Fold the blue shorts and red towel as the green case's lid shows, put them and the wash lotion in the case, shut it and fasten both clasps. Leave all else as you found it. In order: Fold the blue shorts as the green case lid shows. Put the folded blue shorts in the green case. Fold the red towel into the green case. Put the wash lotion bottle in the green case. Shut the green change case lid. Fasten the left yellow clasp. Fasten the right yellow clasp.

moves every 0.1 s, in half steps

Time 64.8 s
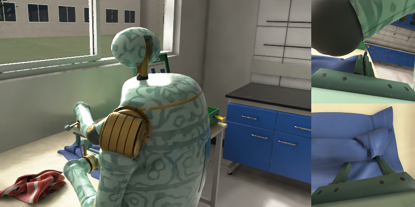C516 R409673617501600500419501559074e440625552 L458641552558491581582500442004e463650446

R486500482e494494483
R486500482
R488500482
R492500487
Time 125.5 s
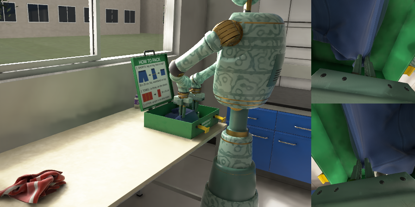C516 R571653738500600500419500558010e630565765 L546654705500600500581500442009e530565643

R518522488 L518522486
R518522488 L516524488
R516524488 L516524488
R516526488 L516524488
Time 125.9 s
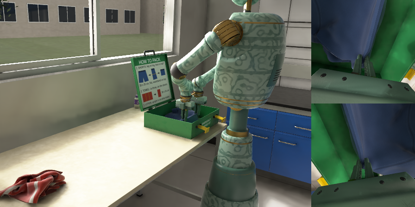C516 R574657736500600500419500558010e631568763 L549658703500600500581500442009e533568642

R515526490 L513524490
R515524490 L515526490
R516524488 L515526490
R513524490 L513524490
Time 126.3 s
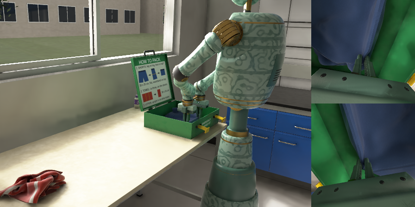C516 R577664734500600500419500558010e633570761 L553664700500600500581500442009e536571641

R511520491 L511520489
R509514493 L509514493
hold
L502502498
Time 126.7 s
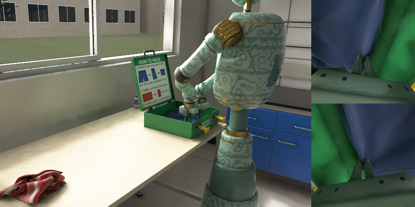C516 R579667732500600500419500558010e633572760 L555668699500600500581500442009e538573641

hold
hold
R496490503 L494490503
R489480509 L487480508
R480468516 L480468514e479478507
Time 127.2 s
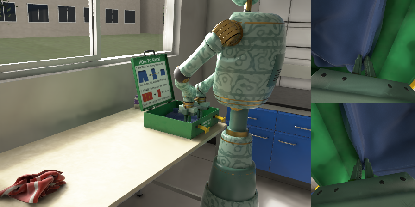C516 R578665733500600500419500558010e633571760 L554666700500600500581500442009e536572641

R475460519 L476460517
R473456521 L474454519
R474456519 L474454519498500498500
R474456519 L472456519
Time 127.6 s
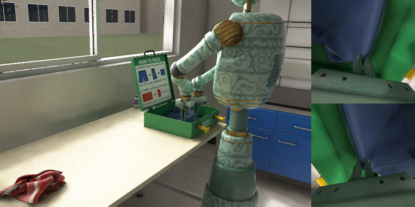C516 R572656737500600500419500558010e631567764 L548657704500600500581500442009e532566643

R474456519 L472456519500500500500
R473456521 L472454517
R475456519 L474454517
R475454519 L476454517
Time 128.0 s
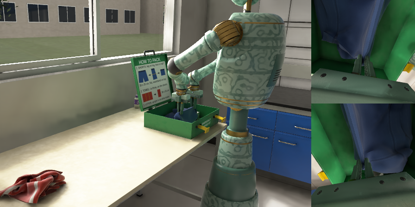C516 R567647741500600500419500558010e628562767 L542647708500600500581500442009e528561644

R475452519e484470514 L476454517
R478452517 L476454517
R478452515 L476452515
R478452515 L478452513
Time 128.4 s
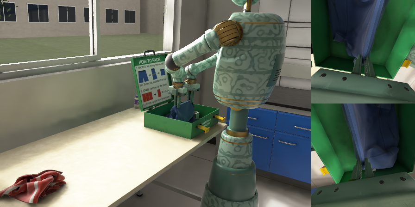C516 R562637745500600500419500558010e626557769 L537637711500600500581500442009e525556645

R480450516 L480450514
R482450514 L480450514
R482450514 L480450514
R480450516 L480450514
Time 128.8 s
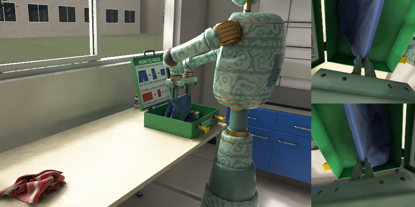C516 R557626748500600500419500558010e623551771 L533627715500600500581500442009e522550646

R480450516 L480450512
R482450514 L480450512
R482448512 L482448512
R485448510 L485448510
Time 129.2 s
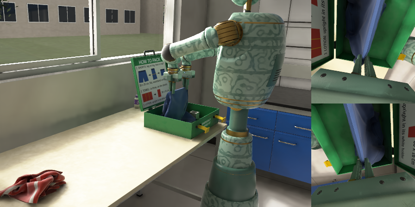C516 R553615751500600500419500558010e621546773 L529616718500600500581500442009e520544648

R487448510 L487448508
R489446509 L487446506
R491444507 L489444505
R493444505 L491444505
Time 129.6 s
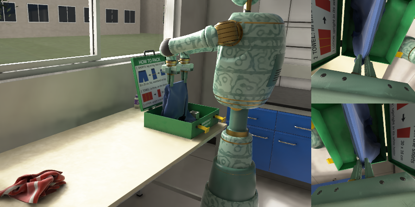C516 R550604753500600500419500558010e619540775 L526605719500600500581500442009e518538648

R493444505 L493444505
R495444507 L494446503
R495444507 L494444503
R493446505 L494444503
